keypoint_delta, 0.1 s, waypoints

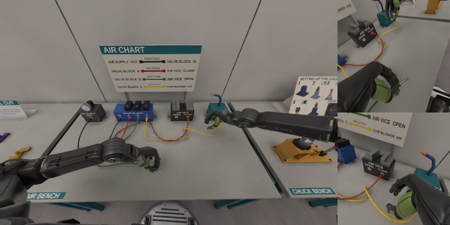R 229 510 414, -42 91 0, -3 -1 100, 28, tips 15 25 124, 24 68 125, 7 68 125, -10 40 66, -22 39 59. L -67 541 188, 21 91 -35, -56 -18 -81, 9, tips 14 -35 124, 23 -59 125, 6 -58 125, -10 -43 56, -22 -42 51. Base. Camera 629, 0 70 71, 100 0 0

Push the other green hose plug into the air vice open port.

R501501500499498505500499496t500500500m500501500r500501499l500500500 L501500500504501507495498493t502473489i498512496m499514493r500500500l501501501 B518430499
